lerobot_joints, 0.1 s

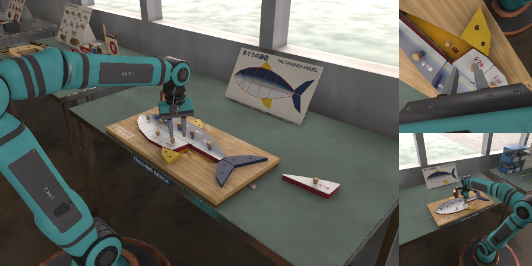R joints 11 -20 126 0 74 -57, 430 -70 82, 0 0 -100, -72 69 0, 32. Base. Camera -371 -709 663, 72 49 -49, 55 -83 -3
{"j1.pos": 10.8, "j2.pos": -20.4, "j3.pos": 126.3, "j4.pos": 0.1, "j5.pos": 74.0, "j6.pos": -57.2, "grip.pos": 29, "forward.pos": 0.0, "left.pos": 0.0, "turn_left.pos": 0.0}

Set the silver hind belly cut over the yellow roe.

{"j1.pos": 20.4, "j2.pos": -17.6, "j3.pos": 123.7, "j4.pos": -0.1, "j5.pos": 73.9, "j6.pos": -66.7, "grip.pos": 29, "forward.pos": 0.2, "left.pos": -0.1, "turn_left.pos": 0.0}
